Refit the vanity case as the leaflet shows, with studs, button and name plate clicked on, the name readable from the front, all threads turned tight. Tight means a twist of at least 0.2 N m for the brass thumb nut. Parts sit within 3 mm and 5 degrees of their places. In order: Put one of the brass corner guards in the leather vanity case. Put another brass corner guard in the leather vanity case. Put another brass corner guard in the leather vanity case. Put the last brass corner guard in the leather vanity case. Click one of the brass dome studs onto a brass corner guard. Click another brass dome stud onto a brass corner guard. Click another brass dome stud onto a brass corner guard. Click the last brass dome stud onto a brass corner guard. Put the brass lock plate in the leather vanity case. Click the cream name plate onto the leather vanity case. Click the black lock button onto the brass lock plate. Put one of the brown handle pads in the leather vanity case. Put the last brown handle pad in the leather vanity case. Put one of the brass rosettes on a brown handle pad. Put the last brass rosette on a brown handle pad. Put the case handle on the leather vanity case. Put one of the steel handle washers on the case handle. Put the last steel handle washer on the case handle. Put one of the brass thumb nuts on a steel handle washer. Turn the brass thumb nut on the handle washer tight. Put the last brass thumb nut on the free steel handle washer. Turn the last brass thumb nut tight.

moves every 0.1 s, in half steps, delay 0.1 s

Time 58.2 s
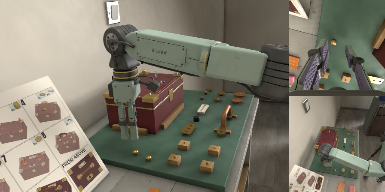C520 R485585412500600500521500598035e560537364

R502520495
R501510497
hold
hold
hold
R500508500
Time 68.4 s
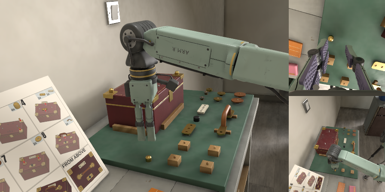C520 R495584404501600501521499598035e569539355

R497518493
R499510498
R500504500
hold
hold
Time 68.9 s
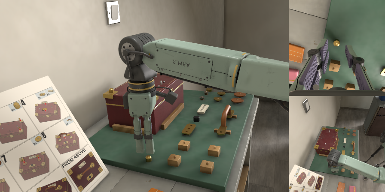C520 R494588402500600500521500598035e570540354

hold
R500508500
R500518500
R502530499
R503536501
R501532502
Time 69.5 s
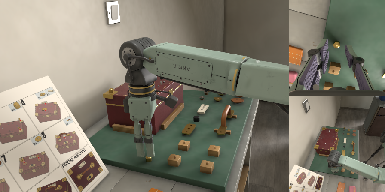C520 R494592402500600500521500598035e570543354

R500526500
R500514500
hold
hold
R500498500500500500465
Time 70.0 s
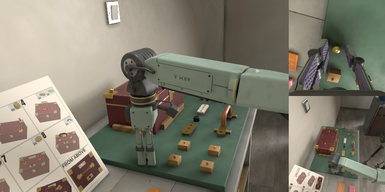C520 R495597403500600500521500598035e570544353

hold
hold
hold
hold
hold
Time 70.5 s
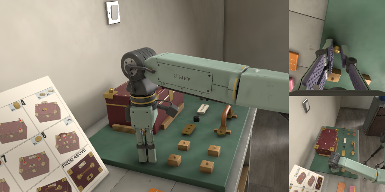C520 R495597403500600500521500598014e570544353

hold
hold
hold
hold
R500488500
R499472503
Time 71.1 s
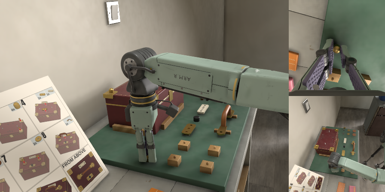C520 R495596403500600500521500598013e570544353

R501450517500502500500
R504436535500506500500
R506422556500508500500
R507414567498510501500
R509412572500512500500
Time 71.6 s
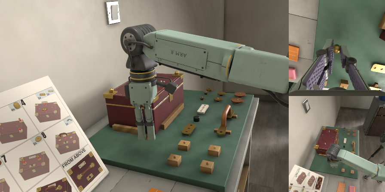C520 R495579412500600500526500597013e566535359

R508410575500512500500
R508418579499512498500
R509430587499514498500
R510454591500514500500
R511478587503514501500
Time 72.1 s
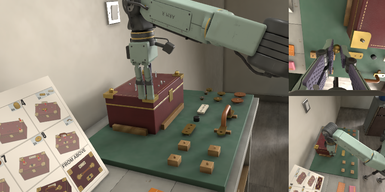C520 R498560434500600499537501593013e558525372

R507498562502510499500
R504510540500506500500
R501510517500502500500
R500508504
hold
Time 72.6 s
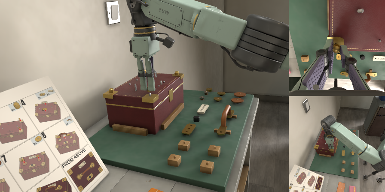C520 R499561443500600500542500591013e555525377

hold
hold
R500502500
R500506500
R500512500
R500514500
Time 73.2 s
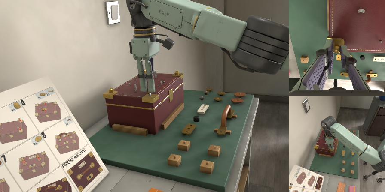C520 R499562443500600500542500591013e555526377

R500518500
R500520500
R500520500
R500522500
R500522500
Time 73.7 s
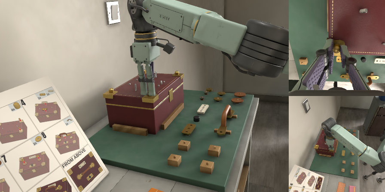C520 R499565443499600500542500591013e554527376

hold
R500520500
hold
hold
R500508500
R500496500
R500494500
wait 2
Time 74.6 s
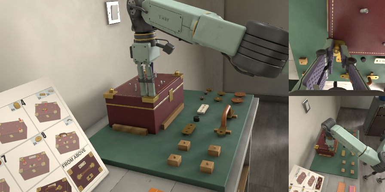C520 R499565443500600500542500591013e554527376

R500494500500500500510
hold
hold
hold
hold
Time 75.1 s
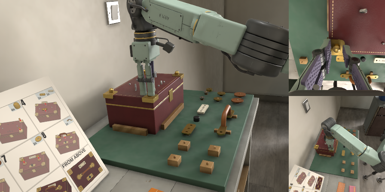C520 R499564443500600500542500591023e554526376

hold
R500488500
R506476500
R529480496500502500500
R557496491500502500540e528490464
R579524486500504500540
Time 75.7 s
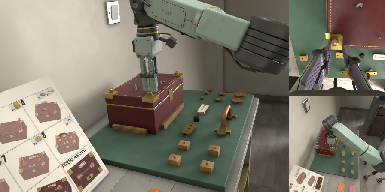C520 R504561442500600500543500590024e557525373

R589548484500504500540
R581574487500502500540
R567588489501502497540
R555594492501502497539
R544588492
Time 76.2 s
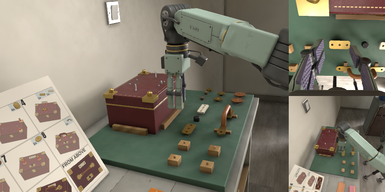C520 R523579439499600500545500589061e565533360

R529566496
R516544497
R506522500
R502512499
R500504500500502500500
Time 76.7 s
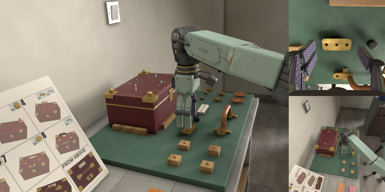C520 R528590439500600500545500589083e566538358

hold
hold
R500510500
R500522500
R500530500
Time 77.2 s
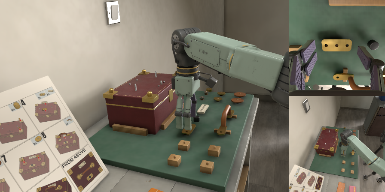C520 R528592439500600500546500589083e566540357

R497526499
R500518500
R500506500
hold
R500500500500500500460
R500500500500500500460
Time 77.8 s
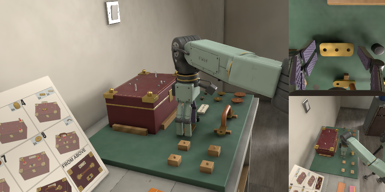C520 R528596439500600500546500589083e566541357

R500500500500500500460
R500500500500500500460
R500500500500500500460
R500500500500500500490
R500500500500500500490
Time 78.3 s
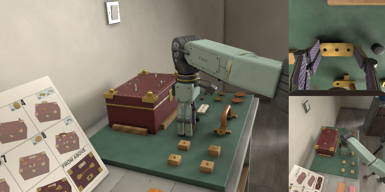C520 R528596439500600500546500589067e566541357

R500500500500500500490
hold
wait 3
R500488500
R498472501
R493448509
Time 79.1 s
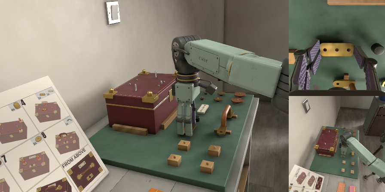C520 R528595439500600500546500589067e566540357

R488430523
R482412536
R479404542
R475402548
R471410554
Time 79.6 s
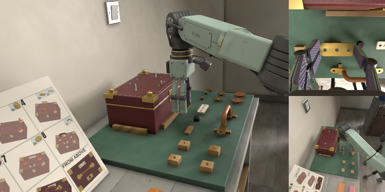C520 R523574446500600500546500589067e560529367

R461430571e465452576
R453454585
R451474590
R457490579
R470504556
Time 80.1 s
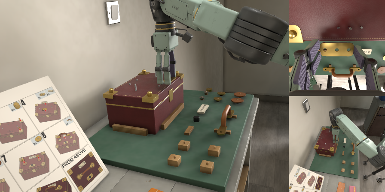C520 R513560466501600500546500589067e550521389

R481512532
R490512513
R497508503
hold
hold
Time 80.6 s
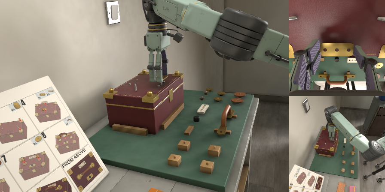C520 R509562472500600500546500589067e548522393

hold
R500502500
R500506500
R500512500
R500518500
R500520500
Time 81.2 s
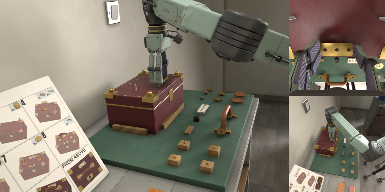C520 R509564472500600500546500589067e548523392

R500520500
R500512500
hold
hold
R500500500500500500510
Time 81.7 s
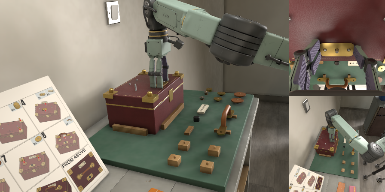C520 R509567472500600500546500589067e547524392

hold
hold
hold
hold
hold
R500488500
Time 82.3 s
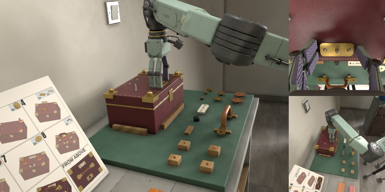C520 R509567472500600500546500589077e547524392

R504476500
R523472503
R551476507500500500512
R578492510
R596510511
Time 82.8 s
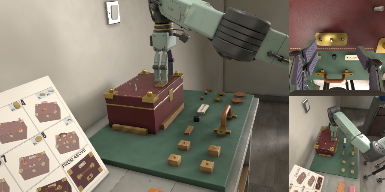C520 R519562473499600500546500589083e549521390

R598532511
R593554510e506506482
R576574509
R562588508
R553588508
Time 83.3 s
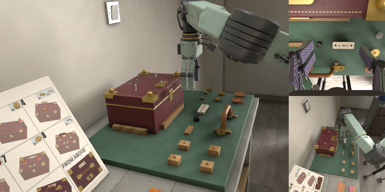C520 R540577476499600500546501589089e550524386

R546576507
R529552503
R513536501
R504520500
R501510502
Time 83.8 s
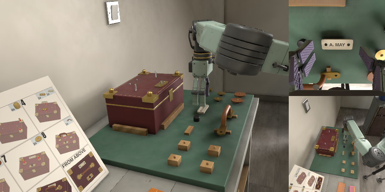C520 R547590476500600500546500589089e548529386

hold
hold
hold
R500512500
R500524500
R500530500
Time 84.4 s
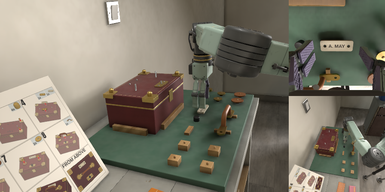C520 R547593477500600500546500589089e548530386

R499526498
R500516500
hold
R500500500
R500500500500500500460
R500500500500500500460
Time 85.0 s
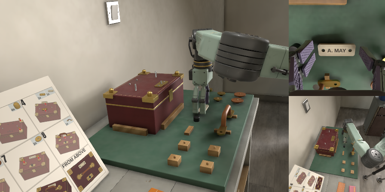C520 R547596476500600500546500589089e547532386

R500500500500500500460
R500500500500500500460
R500500500500500500460
R500500500500500500490
R500500500500500500490
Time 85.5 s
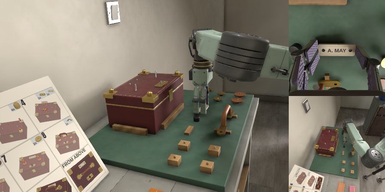C520 R547596477500600500546500589073e547532386

R500500500500500500490
hold
hold
R500486500
R498470501
R487446501
